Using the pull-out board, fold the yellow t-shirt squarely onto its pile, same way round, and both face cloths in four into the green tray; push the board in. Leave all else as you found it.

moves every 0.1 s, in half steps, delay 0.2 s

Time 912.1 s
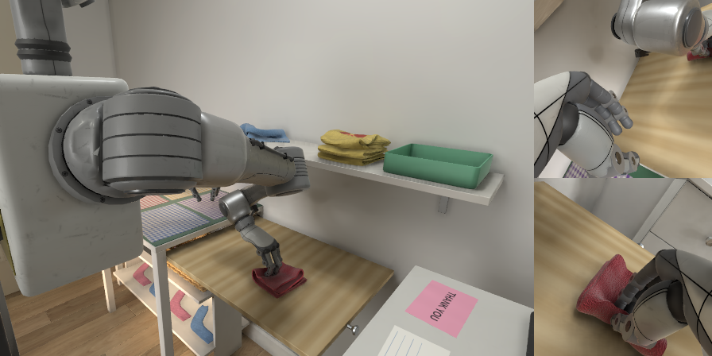C516 R507636460516599496573486433004t518546632i522565635m507567634r489560630e513545416 L449596509513598513401514491030t515472634i525426636m507426635r488426632e332560487

R505454487508496502500t504531483 L499498496
R508456486506494502500t504531483
R508458484504488499500t504531483
R509458480502484499500t504531483e527450491
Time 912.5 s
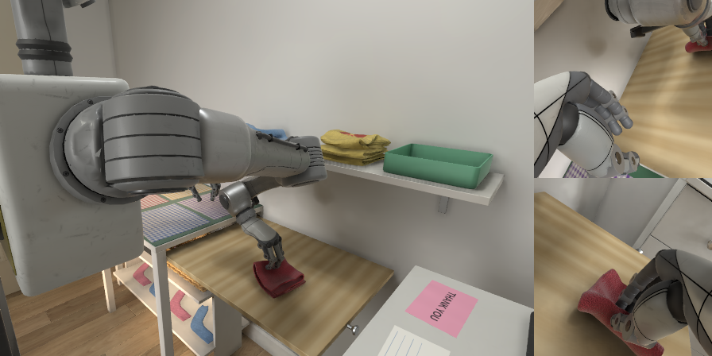C516 R508628457514599503575491435003t518546632i521565635m507566634r489559629e522538413 L449596509513598513401514491030t515472634i525426636m507426635r488426632e332560487

R510458476502480501500t504531483e524436494
R513458474500478500500t504531483e523440491
R513458474500478500500t504531483e521448489
R513458474501476498500t504531483e522454485
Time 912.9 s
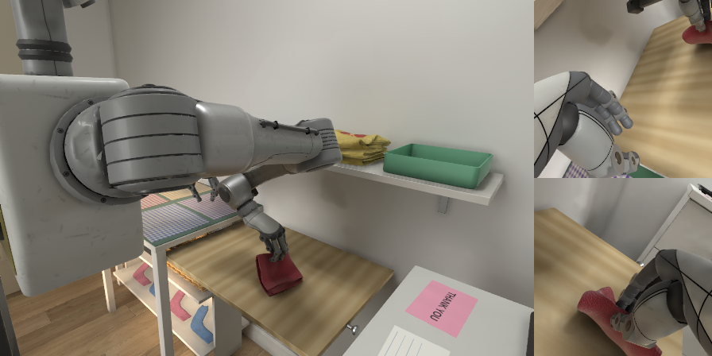C516 R510620454514599507582493443003t518546632i521565635m506566634r489558629e528527411 L449596509513598513401514491030t515472634i525426636m507426635r488426632e332560487

R511458474501476498500t504531483
R513456474501478498500t504531483
R513458472501478498500t504530483
R516460471501476498500t504530483m500491497
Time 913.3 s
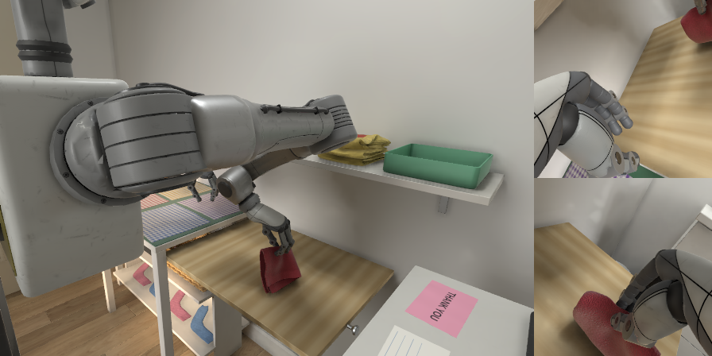C516 R513611449513599510591492458003t518547632i520565635m506566634r489558629e533517407 L449596509513598513401514491030t515472634i525426636m507426635r488426632e332560487

R521460468499474498500t503530483
R526460465499474498500t503530483i501476490
R530460462497474495500t504531483m500491496
R531462460498474493500t504531483
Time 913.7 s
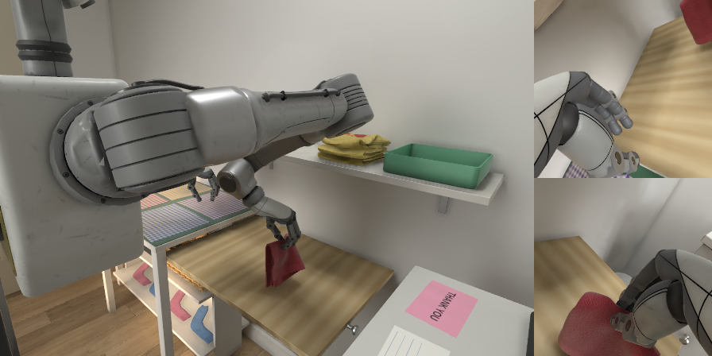C516 R516603444513598513596491474003t518547632i520565635m506566634r489558629e538507402 L449596509513598513401514491030t515472634i525426636m507426635r488426632e332560487

R531462460498472493500t504531483m500490496
R533462461498472493500t503530483
R533462459496474493500t503530483
R533460461498474493500t503530483
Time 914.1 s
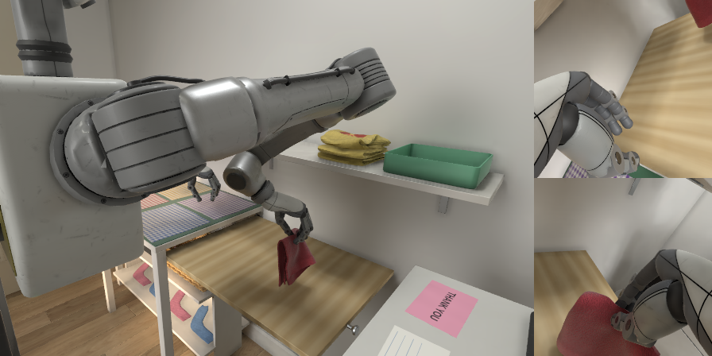C516 R522595437514598514599487494002t518547632i522565635m506566634r489558629e544496393 L449596509513598513401514491030t515472634i525426636m507426635r488426632e332560487

R531462460498474493500t503530483e526460439
R531462459498472493500t503530483e529464429
R533462459498472493500t503530483e526462424
R533462459497472495500t503530483i500475490
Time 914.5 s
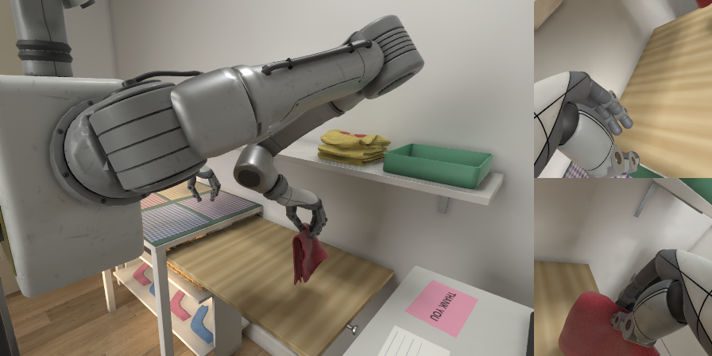C516 R529587429516598515598482513002t518548632i522566635m506566634r489558629e548486382 L449596509513598513401514491030t515472634i525426636m507426635r488426632e332560487

R533462461498474493500t503530483
R533460461498474493500t504531483
R531460459498474493500t504532482i490480491m499487495
R531462459498472493500t504531483i489482492
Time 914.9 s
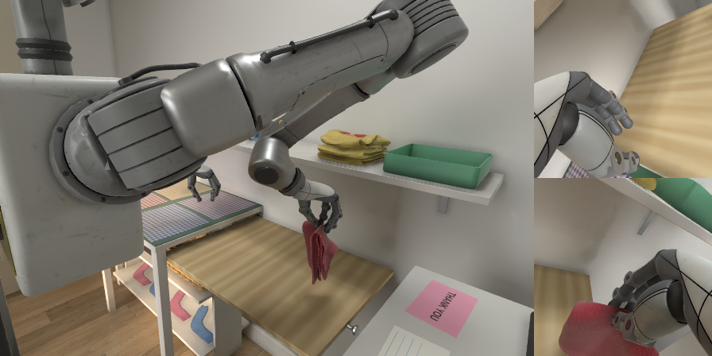C516 R536579421517597517592478532000t518548632i531561635m507567635r489558629e553478365 L449596509513598513401514491030t515472634i525426636m507426635r488426632e332559487

R533462459498472493500t504531483i493478490
R530464462497476495500t503530483i499475489
R519476474499484498500t503530483
Rt503530483i501474489
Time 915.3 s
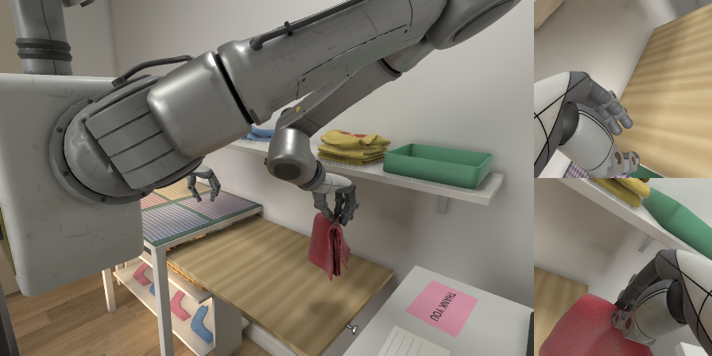C516 R543572413518597518583475550000t519550631i521565636m506563635r489558629e554470343 L449596509513598513401514491030t515472634i525426636m507426635r488426632e331559487

Rt503530483
Rt503530482m500490495
Rt503530483
Rt503530483
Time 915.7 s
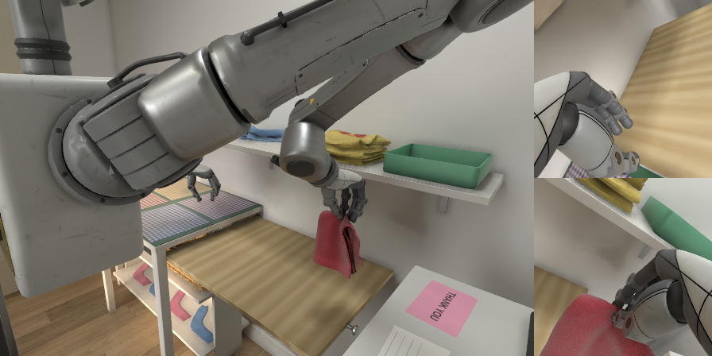C516 R545569410518597519579474556000t519550631i526564636m506564635r489558629e553468334 L449596508513598513401514491030t515472634i525426636m507426635r488426632e332560487

R499498496t503530483
R501498496t503530483
R501498496t503530483
Rt503530483
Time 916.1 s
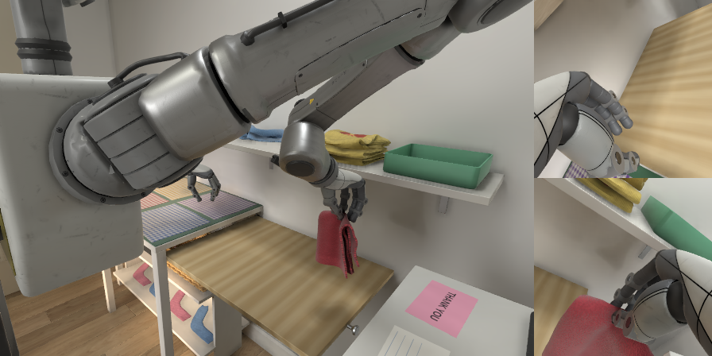C516 R545569410518597519579474556000t519550631i527564636m506564635r489558629e553468334 L449596509513598513401514491030t515472634i525426636m507426635r488426632e332559487

Rt503530483
Rt503530483
Rt503530483
Rt503530483
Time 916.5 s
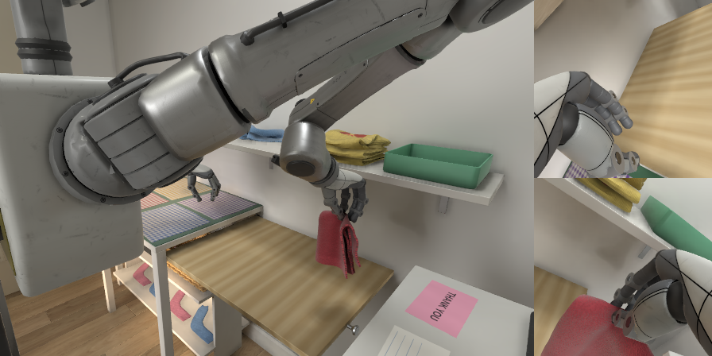C516 R546569410518597519579474556000t519550631i527564636m506564635r489558629e553468333 L449596509513598513401514491030t515472634i525426636m507426635r488426632e332559487

Rt503530483
Rt503530483m500488495
Rt503530483
Rt503530483
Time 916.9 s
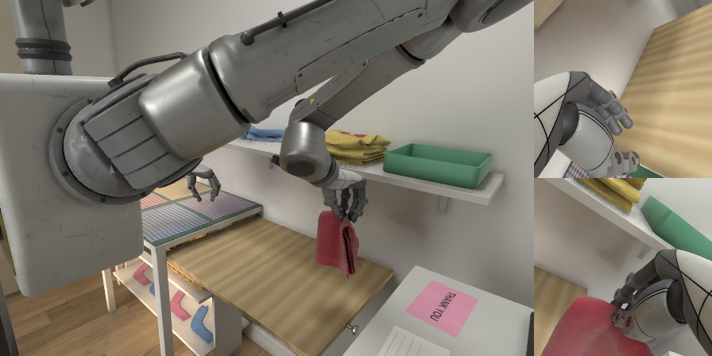C516 R546569410518597519579474556000t519551632i527564636m506564635r489558629e553468333 L449596509513598513401514491030t515472634i525426636m507426635r488426632e332559487

Rt504530482i494474488
Rt504530482
Rt504530482
Rt504530482
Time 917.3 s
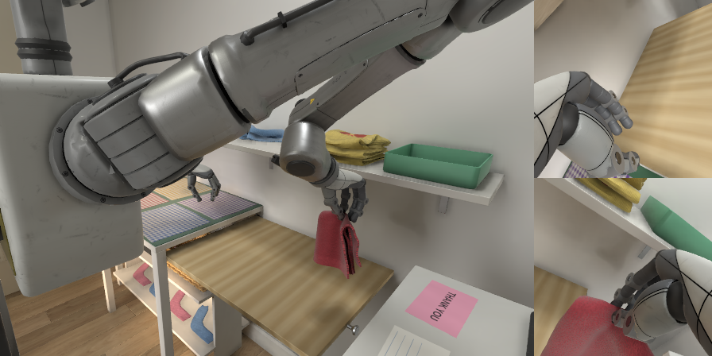C516 R546569410518597519579474556000t519551632i526564636m506564635r489558629e553468333 L449596509513598513401514491030t515472634i525426636m507426635r488426632e332559487

Rt504530482
Rt504530482
Rt504530482
Rt504530482
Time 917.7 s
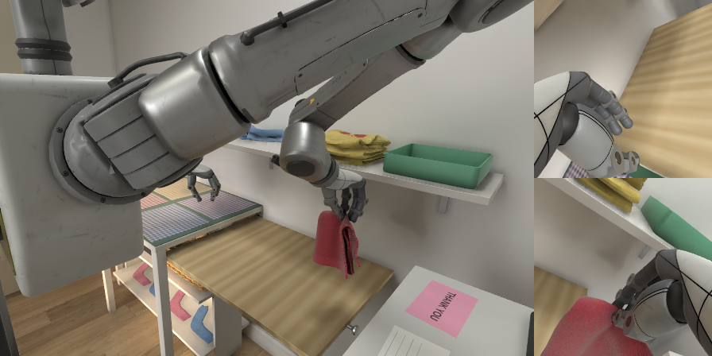C516 R546569410518597519579474556000t519551632i525564636m505564635r489558629e553468333 L449596509513598513401514491030t515472634i525426636m507426635r488426632e332559487

Rt504530482
Rt504530482
Rt504530482
Rt504530482
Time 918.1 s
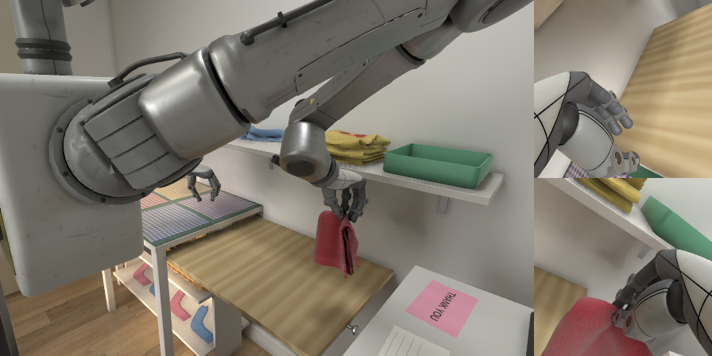C516 R546569410518597519579474556000t519551632i525564636m505564635r489558629e553468333 L449596509513598513401514491030t515472634i525426636m507426635r488426632e332559487

Rt504530482
Rt504530482
Rt504530482
Rt504530482
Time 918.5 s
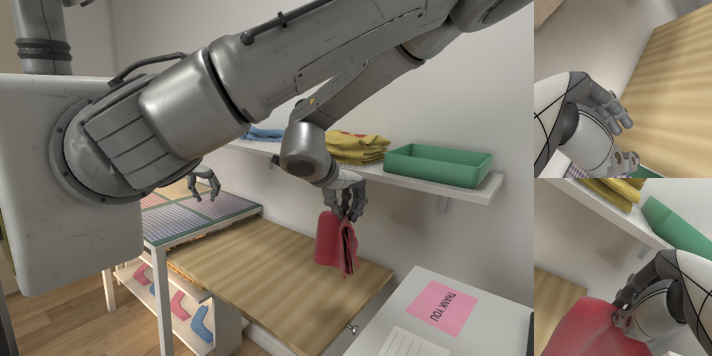C516 R546569410518597519579474556000t519551632i525564636m505564635r489558629e553468333 L449596509513598513401514491030t515472634i525426636m507426635r488426632e332559487

Rt504530482 L499496498
R499492498t504530482e498490506 L499490498e503494503
R499480498t504530482e498478506 L499480498e505482503
R499466498t504530482e499466504 L501468498e505470503
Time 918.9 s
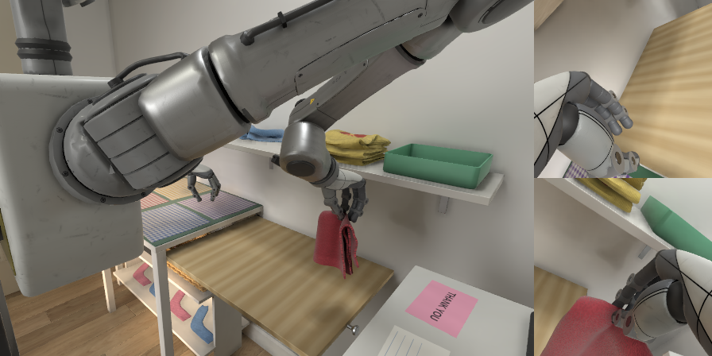C516 R546569410518597519579474556000t519551632i525564636m505564635r489558629e553468333 L449596509513598513401514491030t515472634i525426636m507426635r488426632e332559487

R499456498t504530482e499460502 L501456498e505462503
R501448498t504530482e499454498 L499448498e505454505
R501446498t504530482e497452495 L499444498e503452505
R499452496t504530482e499456498 L499450498e503456503
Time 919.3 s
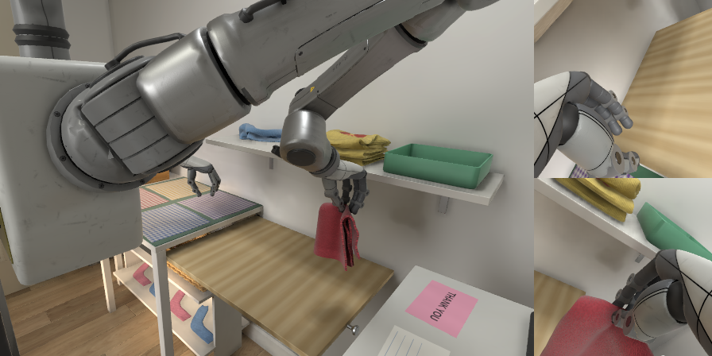C516 R546563410518597519579474556000t519551632i525564636m505564635r489558629e553462333 L449590509513598513401514491030t515472634i525426636m507426635r488426632e332554487

R499456498t504530482e501458502 L501456498e505460503
R499456498t504530482e501458504 L501456498e504458501
R501454498t504530482e501456504 L499454498e504456501
R499454498t504530482e501456504 L499454498e504456501
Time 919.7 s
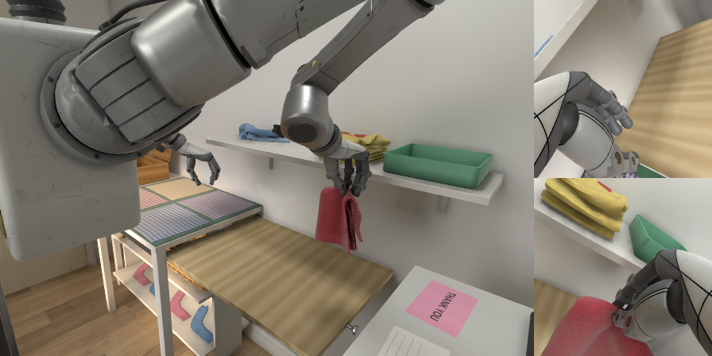C516 R546552410518597519579474556000t519551632i525564636m505564635r489558629e552452332 L449580509513598513401514491030t515472634i525426636m507426635r488426632e332544488

R499454498t504530482e501458502 L499454496e503458503
R499454498t504530482e499458502 L499454498e505458503
R501458498t504530482e501460502 L499456498e503460503
R499458498t504530482e501460504 L499458498e506460502
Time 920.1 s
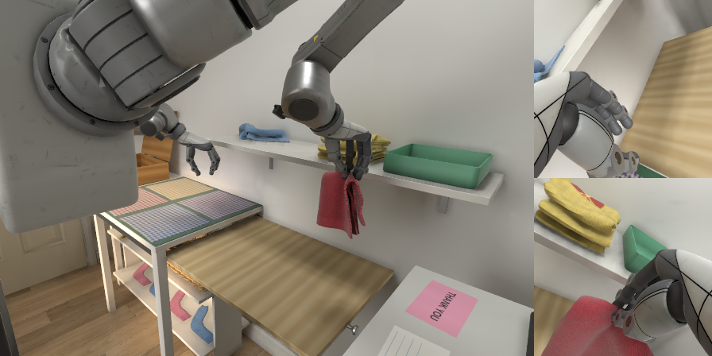C516 R546543410518597519579474556000t519551632i525564636m505564635r489558629e552443332 L449571509513598513401514491030t515472634i525426636m507426635r488426632e332534488

R499458498t504530482e501460504 L501458498e506460502
R499456498t504530482e501458502 L501456498e505458503
R499456498t504530482e501458502 L499454498e503458503
R499456498t504530482e501458502 L499454498e504458501
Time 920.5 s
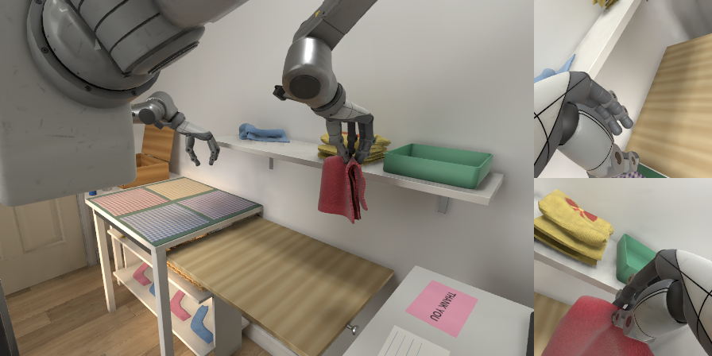C516 R546534410518597519579474556000t519551632i525564636m505564635r489558629e552434332 L449562509513598513401514491030t515472634i525426636m507426635r488426632e332526488

R499456496t504530482e501458502 L499456498e504460501
R501460496t504530482e502460507 L499460498e504462501
R501468498t504530482e505466512 L499468498e504468499
R499482498t504530482e503478511 L499480498e504480499
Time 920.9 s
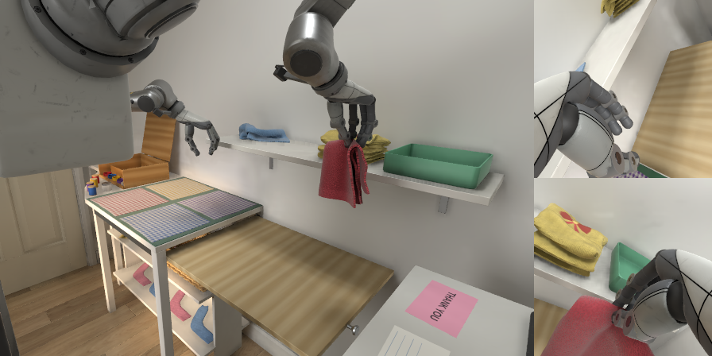C516 R546525410518597519579474556000t519551632i525564636m505564635r489558629e552425332 L449553509513598513401514491030t515472634i525426636m507426635r488426632e332517488

Rt504530482 Le504492501
Rt504530482
Rt504530482
Rt504530482
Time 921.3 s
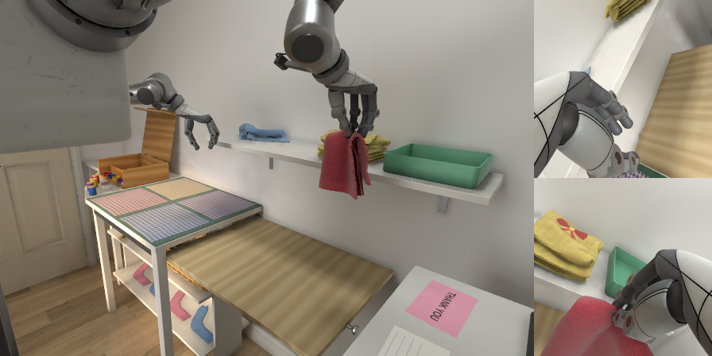C516 R546522410518597519579474556000t519551632i525564636m505564635r489558629e553420334 L449549509513598513401514491030t515472634i525426636m507426635r488426632e331512487

Rt504530482
Rt504530482
Rt504530482
Rt504530482
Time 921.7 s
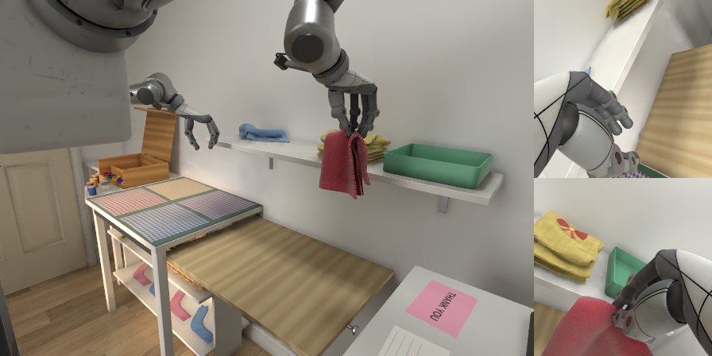C516 R546521410518597519579474556000t519551632i525564636m505564635r489558629e553420334 L449549509513598513401514491030t515472634i525426636m507426635r488426632e331512487

Rt504530482
Rt504530482
Rt504530482
Rt504530482
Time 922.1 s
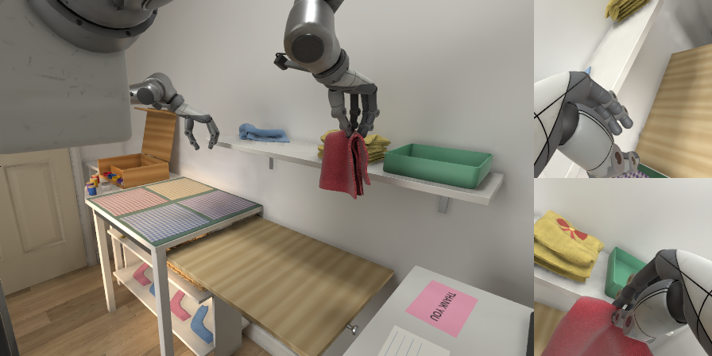C516 R546521410518597519579474556000t519551632i525564636m505564635r489558629e553420334 L449549509513598513401514491030t515472634i525426636m507426635r488426632e331512487

Rt504530482
Rt504530482
Rt504530482
R511494488501498498500t504530482 L500490500500496500500
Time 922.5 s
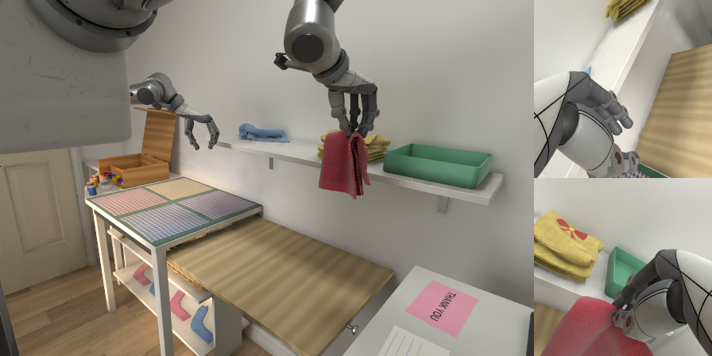C516 R546521410518597519579474556000t519551632i525564636m505564635r489558629e553420334 L449549509513598513401514491030t515472634i525426636m507426635r488426632e331512487

R531492477501492498500t504530482e504518429 L499478504501492498500
R546490466501488498500t504530482e504536389 L501468504501490496500m500501500
R552490460501488496500t504530482e499542384 L501466504502488494500
R552488460499488496500t504530482e489538392 L501466504503488497500
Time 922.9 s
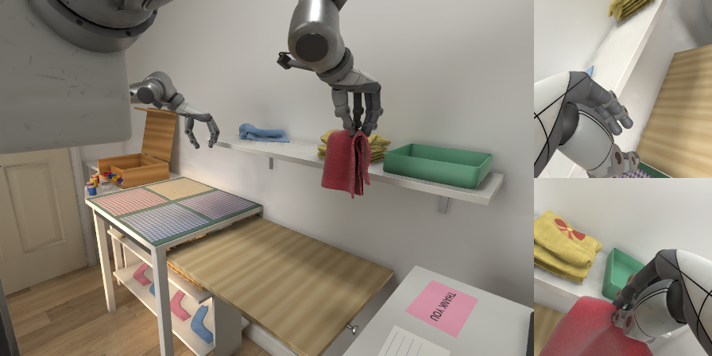C516 R548521409519596519577474558000t519551632i525564636m505564635r489558629e553421327 L449547510513598513402514488030t515472634i525426636m507426635r488426632e332512487

R551488464499488496500t504530482e484534403 L500468508501488496500i500501500
R551490472501490496500t504530482e481526421 L499468512501490496500t500499500
R551490480501490496500t504530482 L499468512502490494500
R553492493501492496500t504530482 L499468510501488496500
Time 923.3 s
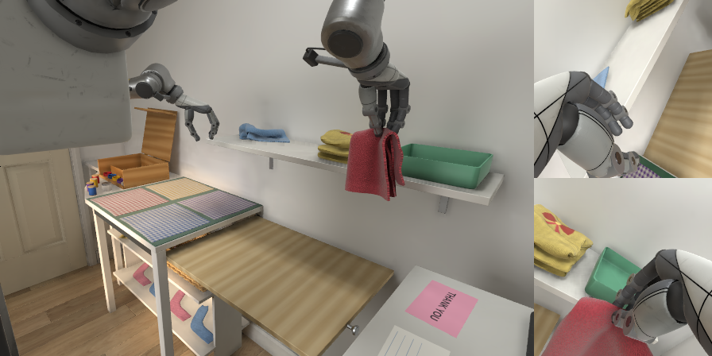C516 R559519401519596520571472564000t519551632i525564636m505564635r489558629e551429304 L449540511515598515404518480029t515472634i525427636m507427635r488426632e332512487

R556494508501494496500t504530482e502510494 L499470510501488496500
R560498522501494498500t504530482e511510513 L500472515501488496500
R562500533501496498500t504530482e516504533 L502476517499486498500
R560502538t504530482e520498544 L503478519498486499500
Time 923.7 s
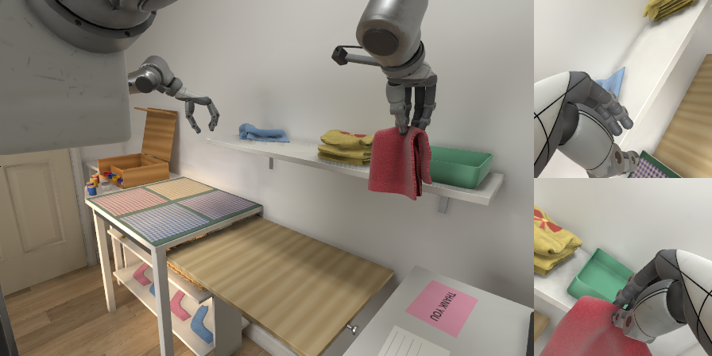C516 R571518400521595521567470568000t519551632i525564636m505564635r489558629e549432296 L450534514517597517406521473028t515471634i525427636m507427635r488426632e332512488

R555502537501498498500t504530482e519496548 L503482519498486499500
R547502535t504530482e517498546 L503482519496486499500
R540504531t504530482e515500545 L503482519496486499500
R534506529502500499500t504530482e515502545 L503482519496486499500
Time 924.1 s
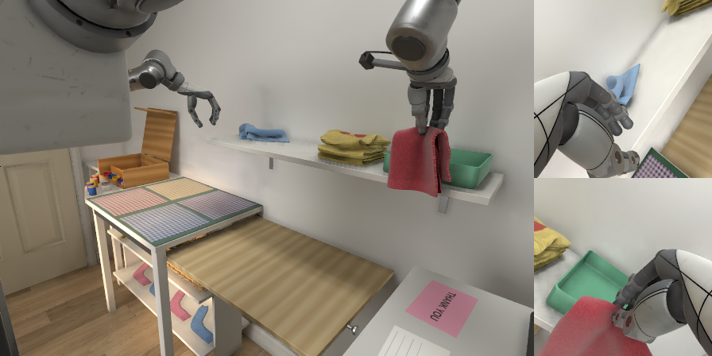C516 R584518407521595522565470570000t519551632i525564636m505564635r489558629e552432304 L451530518516597517409521463028t515471634i525427636m507427635r488426632e335512490

R530506528t504530482 L503480519499484498500
R528506528t504530482 L503480519499484498500
R525508529t504530482 L503482519498486499500
R528508528t504530482 L505482522496486499500
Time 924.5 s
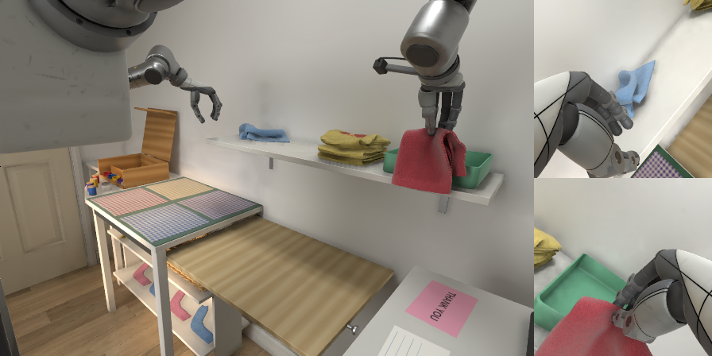C516 R592520414521595522564469570000t519551632i524564636m505564635r489558629e555432312 L452526522515598516414521453028t515471634i525427636m507427635r488426632e339511492

R526508527t504530482 L505482520496486499500
R526510527t504530482 L505482520496486499500
R525510525t504530482 L503482519498486499500
R525510525t504530482 L503482519498484499500
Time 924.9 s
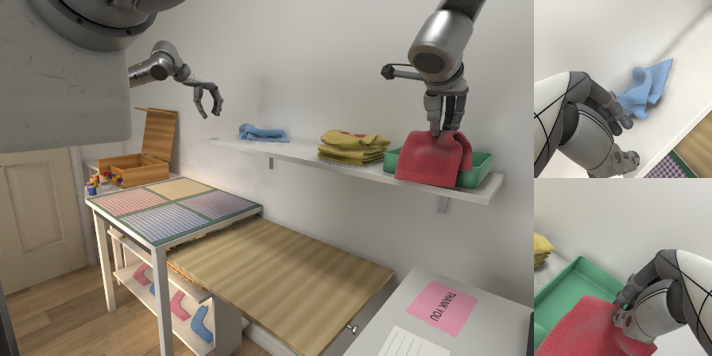C516 R598522420521595522564469570000t519551632i524564636m505564635r489558629e557433320 L453523527514598515420520444028t515471634i525427636m507427635r488426632e343511494

R523512524t504530482 L503482519498484499500
R523512523t504530482 L505482520496486499500
R523514523t504530482 L505482520496486499500
R523512523t504530482e504508547 L503482519496486499500
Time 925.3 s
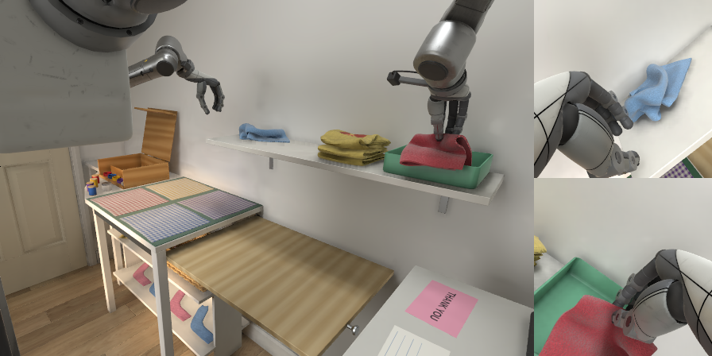C516 R603525426521595522564469570000t519551632i524564636m505564635r489558629e559435327 L454520531513598514426519435028t515471634i525427636m507427635r488426632e347510496

R521514522t504530482 L503482519498484499500
R517512521501498498500t504530482 L500486515498488499500
R516516517t504530482 L500490506
R515518514t504530482
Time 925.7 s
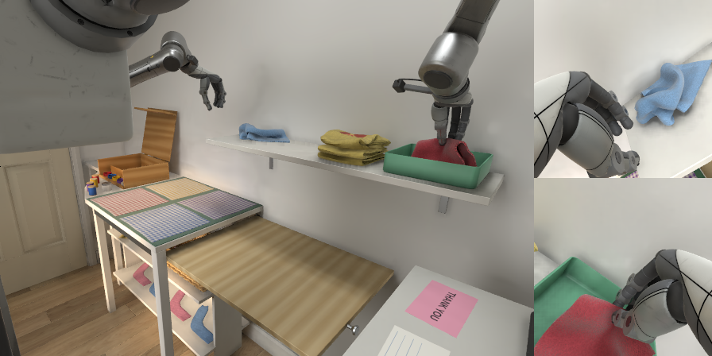C516 R608528431521595523564469570000t519551632i524564636m505564635r489558629e560436335 L455516536512598513434518427028t515471634i525427636m507427635r488426632e352509499

R513520514t504530482
R510512509t504530482
R503506503t504530482
Rt504530482
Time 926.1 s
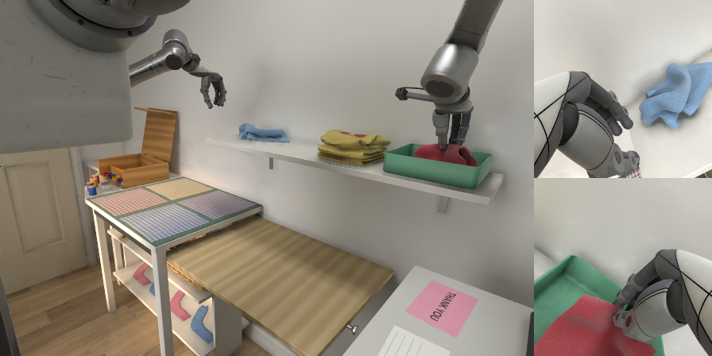C516 R612532435521595522564469571000t519551632i524564636m505564635r489558629e561440340 L455515537512598513435517426028t515471634i525427636m507427635r488426632e353509499

Rt504530482
R499496498t504530482
Rt504530482
R498498499t504530482
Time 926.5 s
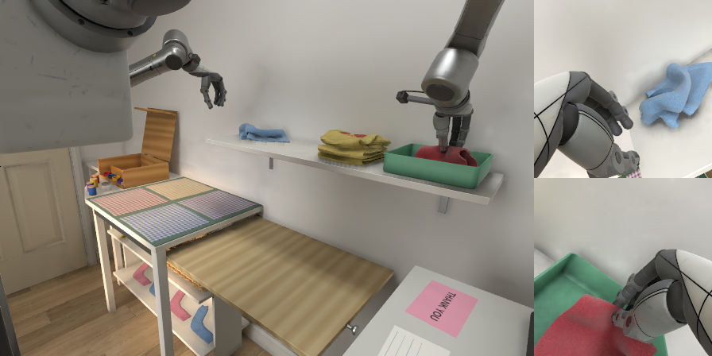C516 R613533436522595523564469571000t519551632i524564636m505564635r489558629e561441341 L456515537512598513435517426028t515471634i525427636m507427635r488426632e353509499

R501498504503500495500t504530482
R504498507508500492500t504530482
R508498508511500490500t504530482
R508496508511500488500t504530482
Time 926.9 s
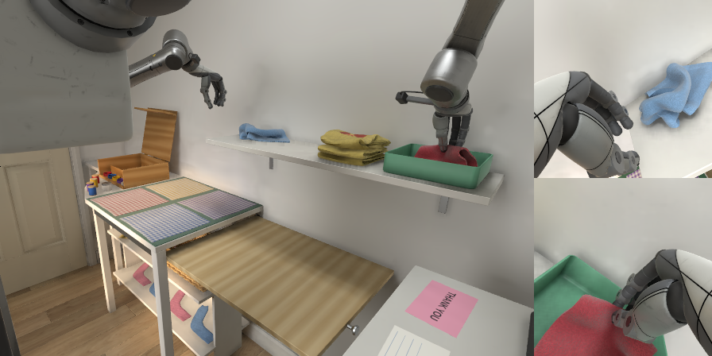C516 R613533437524594524563466570000t519551632i524564636m505564635r489558629e561442341 L455516537512598513435517426028t515471634i525427636m507427635r488426632e353509499

R508496508511500488500t504530482
R508496508511500488500t504530482
R506498510511500490500t504530482
R504498509513500491500t503530482e508554486
